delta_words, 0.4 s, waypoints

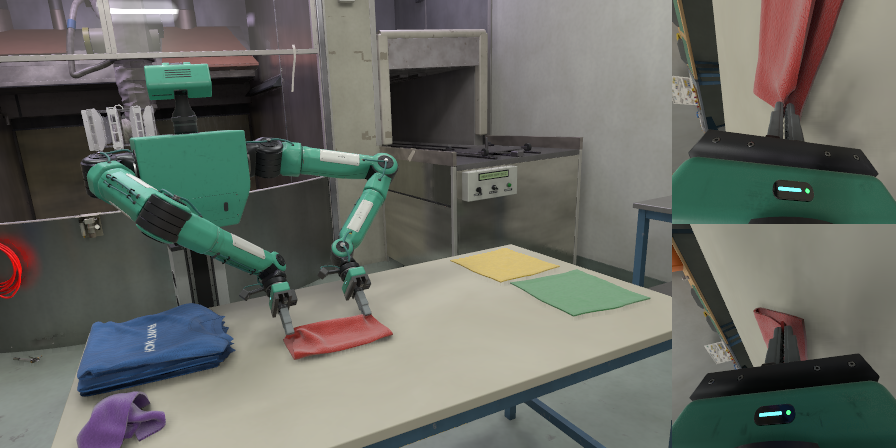R -167 553 1105, 28 65 -71, -24 76 60, 3. L 45 553 1188, 28 65 -70, -25 76 60, 4. Base. Camera 1383, -2 23 97, 100 7 0

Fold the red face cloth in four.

R right 0 open 17 L right 0 tipaway 0 open 16 B500500500
